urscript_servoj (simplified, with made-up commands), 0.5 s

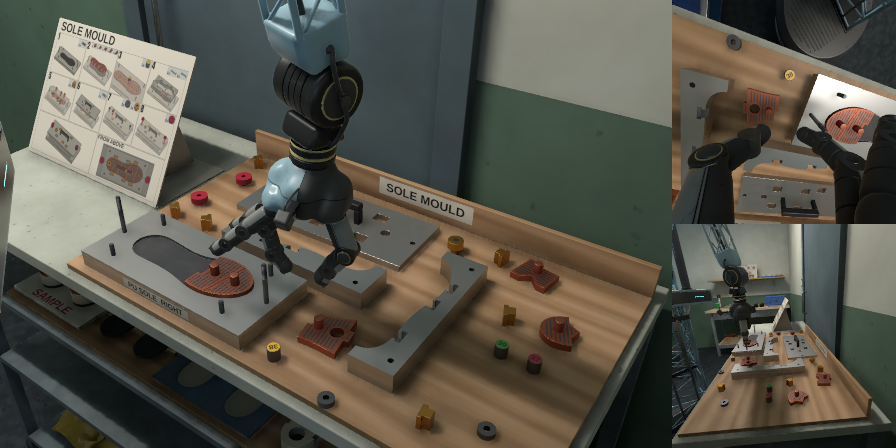R joints -4 39 11 128 -9 17 -118, 522 136 131, -8 7 -99, -76 64 10, 34, tips 0 -30 175, 30 121 161, 0 28 178, -30 123 159. Torso joints 680. Base. Camera 314 -640 729, 26 79 -55, 95 -32 0
servoj([-0.0651, 0.6829, 0.2005, 2.2276, -0.1523, 0.3040, -2.0682])
rq_move(198)
set_thumb([0.000, -0.030, 0.175])
set_index([0.030, 0.121, 0.161])
set_middle([0.000, 0.028, 0.178])
set_ring([-0.030, 0.123, 0.159])
set_torso([0.680])
set_base([0.000, 0.000, 0.0000])

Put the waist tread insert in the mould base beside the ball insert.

servoj([-0.0427, 0.7882, 0.1752, 2.1827, -0.1523, 0.2458, -2.0409])
set_index([0.030, 0.125, 0.157])
set_middle([0.000, 0.027, 0.178])
set_ring([-0.030, 0.126, 0.156])
set_base([0.000, 0.000, -0.0003])
